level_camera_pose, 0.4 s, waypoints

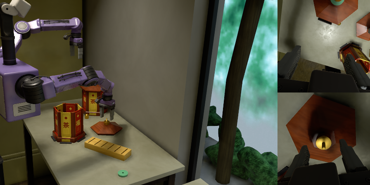R -165 794 1798, 0 100 0, 88 0 -48, 66. L -405 448 2025, 0 100 0, 66 0 -75, 94. Base. Camera 885, 2 32 95, 100 -5 0
R459699699500600500588500452066 L399612756500600500566500425094 B500500500

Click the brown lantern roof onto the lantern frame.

R458708700
